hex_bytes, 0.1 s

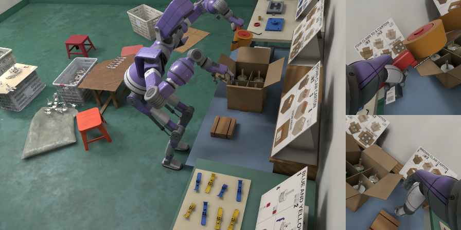R 125 1017 1333, 17 99 -2, 96 -16 -22, 62, tips 15 9 124, 24 85 125, 6 85 125, -10 41 66. L 275 1022 1801, 4 100 -6, -94 5 33, 0, tips 38 -74 93, 18 -31 98, 5 -31 75, -9 -27 72. Base. Camera 1326, -10 67 73, 99 14 0

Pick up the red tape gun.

8088168107C58507355C3800800800800800800800800800800800800732834846764850793FFF800800800800800800800800800800800800800800800
